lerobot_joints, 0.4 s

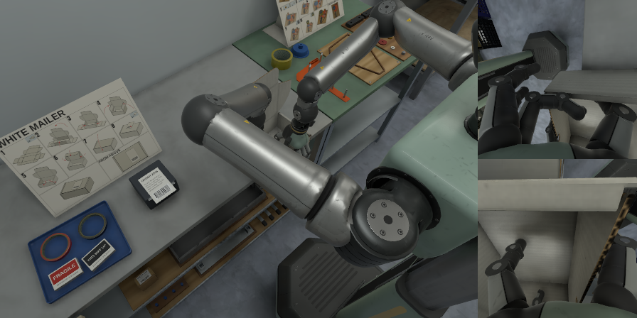R joints 91 17 -119 104 -56 -10 -12, 450 -38 13, 7 9 -99, -99 -12 -8, 103, tips 0 -62 145, 23 58 147, 0 59 146, -23 58 147. L joints 99 17 -125 97 -66 22 -25, 424 122 60, -32 8 -94, 93 -18 -33, 25, tips 0 65 141, 23 -35 147, 0 22 90, -23 -58 146. Torso joints 774. Base. Camera 60 515 961, 43 -35 -83, -65 -76 -2
{"right_j1.pos": 90.6, "right_j2.pos": 16.8, "right_j3.pos": -119.4, "right_j4.pos": 104.4, "right_j5.pos": -56.0, "right_j6.pos": -10.0, "right_j7.pos": -12.1, "right_grip.pos": 82, "right_thumb_x.pos": 0.0, "right_thumb_y.pos": -62.1, "right_thumb_z.pos": 145.0, "right_index_x.pos": 23.0, "right_index_y.pos": 57.7, "right_index_z.pos": 147.1, "right_middle_x.pos": 0.0, "right_middle_y.pos": 58.5, "right_middle_z.pos": 146.4, "right_ring_x.pos": -23.0, "right_ring_y.pos": 57.8, "right_ring_z.pos": 146.7, "left_j1.pos": 99.0, "left_j2.pos": 17.2, "left_j3.pos": -125.1, "left_j4.pos": 96.9, "left_j5.pos": -65.5, "left_j6.pos": 22.4, "left_j7.pos": -24.8, "left_grip.pos": 20, "left_thumb_x.pos": 0.0, "left_thumb_y.pos": 64.5, "left_thumb_z.pos": 141.2, "left_index_x.pos": 23.0, "left_index_y.pos": -34.6, "left_index_z.pos": 146.8, "left_middle_x.pos": 0.0, "left_middle_y.pos": 21.8, "left_middle_z.pos": 90.0, "left_ring_x.pos": -23.0, "left_ring_y.pos": -57.7, "left_ring_z.pos": 146.4, "t1.pos": 773.8, "forward.pos": 0.0, "left.pos": 0.0, "turn_left.pos": 0.0}

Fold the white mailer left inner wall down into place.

{"right_j1.pos": 88.6, "right_j2.pos": 16.1, "right_j3.pos": -120.1, "right_j4.pos": 99.3, "right_j5.pos": -57.1, "right_j6.pos": -3.6, "right_j7.pos": -13.3, "right_grip.pos": 69, "right_thumb_x.pos": 0.0, "right_thumb_y.pos": -32.2, "right_thumb_z.pos": 146.0, "right_index_x.pos": 23.0, "right_index_y.pos": 57.5, "right_index_z.pos": 146.8, "right_middle_x.pos": 0.0, "right_middle_y.pos": 58.1, "right_middle_z.pos": 146.5, "right_ring_x.pos": -23.0, "right_ring_y.pos": 57.9, "right_ring_z.pos": 146.7, "left_j1.pos": 97.4, "left_j2.pos": 17.1, "left_j3.pos": -126.2, "left_j4.pos": 94.6, "left_j5.pos": -65.3, "left_j6.pos": 22.1, "left_j7.pos": -24.9, "left_grip.pos": 10, "left_thumb_x.pos": 0.0, "left_thumb_y.pos": 54.3, "left_thumb_z.pos": 147.9, "left_index_x.pos": 23.0, "left_index_y.pos": -34.5, "left_index_z.pos": 146.8, "left_middle_x.pos": 0.0, "left_middle_y.pos": 21.0, "left_middle_z.pos": 91.1, "left_ring_x.pos": -23.0, "left_ring_y.pos": -58.4, "left_ring_z.pos": 146.1, "t1.pos": 770.5, "forward.pos": 0.2, "left.pos": -0.1, "turn_left.pos": 0.0}
